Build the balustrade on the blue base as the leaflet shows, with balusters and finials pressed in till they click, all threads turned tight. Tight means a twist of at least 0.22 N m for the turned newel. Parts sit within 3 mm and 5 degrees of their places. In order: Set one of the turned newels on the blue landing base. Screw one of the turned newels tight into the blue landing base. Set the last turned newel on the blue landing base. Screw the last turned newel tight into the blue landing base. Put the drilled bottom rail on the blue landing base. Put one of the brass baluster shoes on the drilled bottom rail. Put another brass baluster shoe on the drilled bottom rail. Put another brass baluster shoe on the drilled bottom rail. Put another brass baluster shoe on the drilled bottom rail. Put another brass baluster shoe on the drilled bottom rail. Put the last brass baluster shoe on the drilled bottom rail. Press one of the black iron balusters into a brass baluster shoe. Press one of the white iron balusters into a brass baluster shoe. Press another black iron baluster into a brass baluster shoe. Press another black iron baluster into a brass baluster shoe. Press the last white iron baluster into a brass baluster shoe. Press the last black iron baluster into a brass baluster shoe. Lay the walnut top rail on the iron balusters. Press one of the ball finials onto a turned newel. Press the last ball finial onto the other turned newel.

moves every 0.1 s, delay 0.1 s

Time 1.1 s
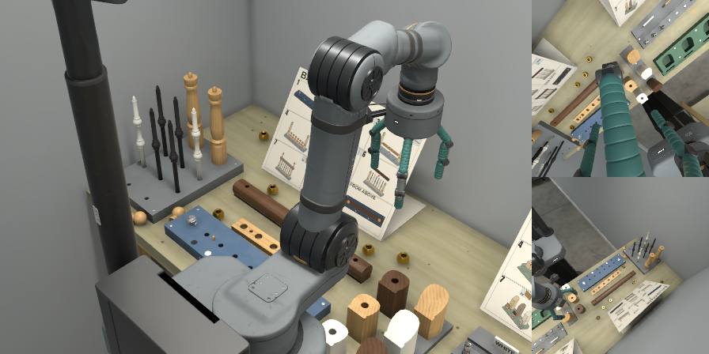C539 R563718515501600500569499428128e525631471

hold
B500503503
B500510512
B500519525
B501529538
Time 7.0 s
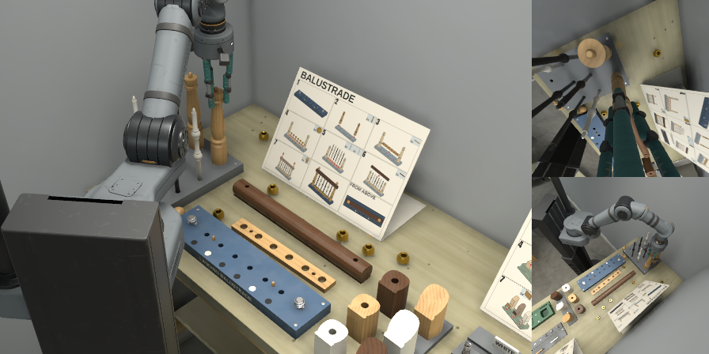C539 R464747640500600500546500589034e453656585

R500489500
R500477499500499500500
R501468492500495500500
R501467481500490500500
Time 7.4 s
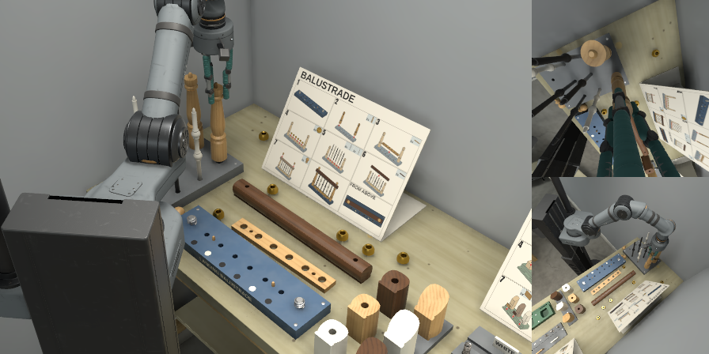C539 R464742640500600500545500589034e453654584

R503474466500483500500
R504483452500476500500
R503488446500473500500
R501489446499472500500
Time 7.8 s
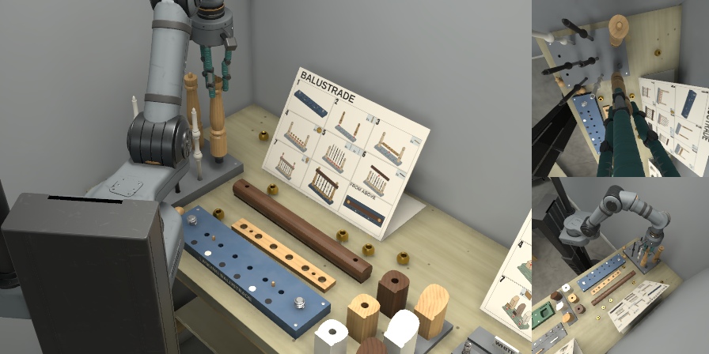C539 R466731624500600502517498599034e453640565

R494493446498471500500
R486497447498472500500
R480503449498472500500
R478508451498472500500
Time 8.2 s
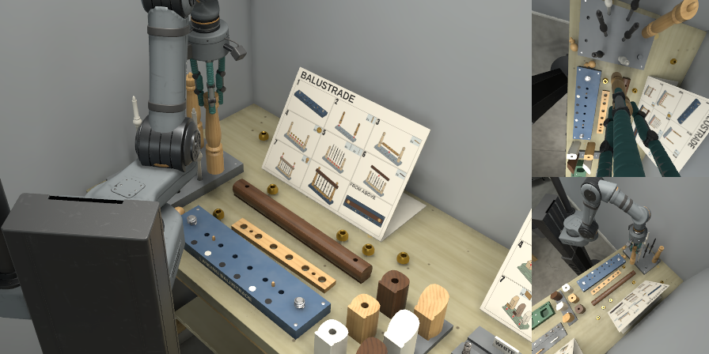C539 R463729604501600502479498598034e452633549

R478511453498473501500
R481510457499476501500
R486510466499481501500
R489510477498487501500
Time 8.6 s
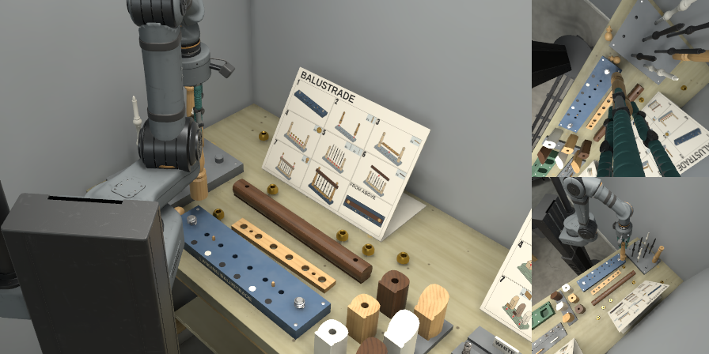C539 R454733583501600502443499582034e450630531

R494511488498493500500
R497511496e504500503
R499507499500499500500
hold
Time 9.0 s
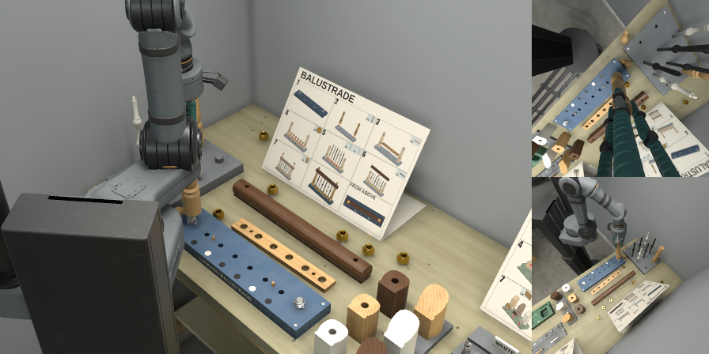C539 R450738577501600500433501574034e451630529

R500499499
hold
hold
hold
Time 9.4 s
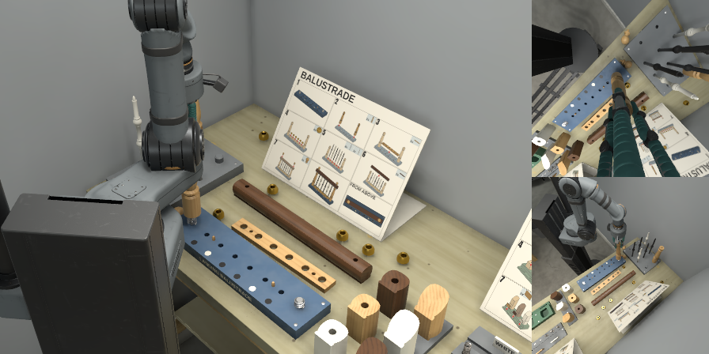C539 R450738577500600500432500574034e451630529

hold
R499504500
R497508501
R497510501
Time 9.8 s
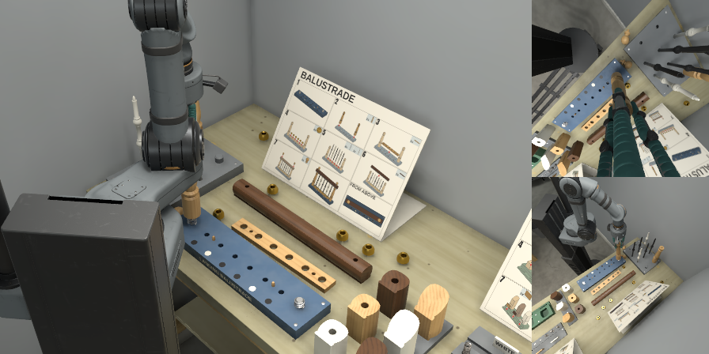C539 R450740577500600500432500574034e451630529

R498508501e503500506
R500506500e505501505
R501505499e504501504
Re502500502
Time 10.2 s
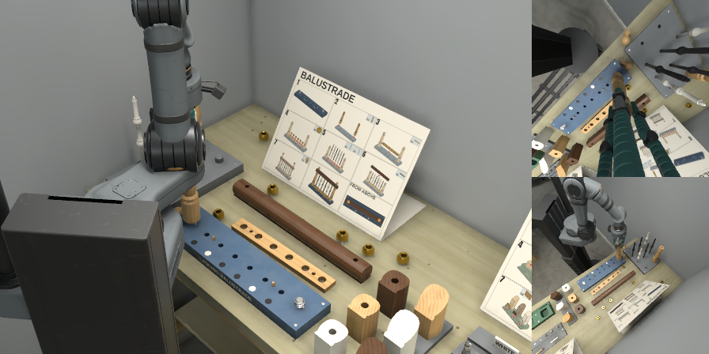C539 R449743577500600500433500574034e452631533

R500502501
hold
hold
R500502501500519499500
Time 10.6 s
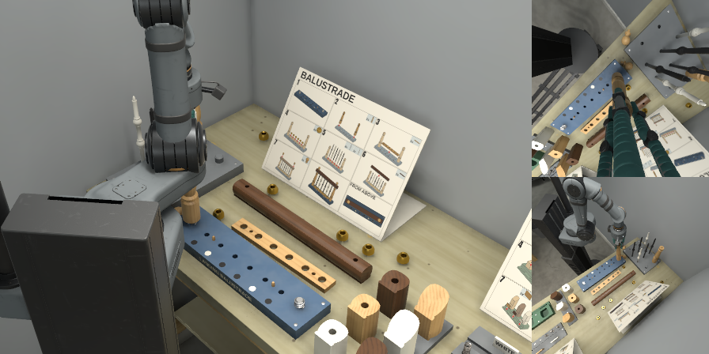C539 R449743577500600500432500574034e452630533

R500501501500539499500
R500501501500549499500
R500501501500551499500
R500501501500551499500
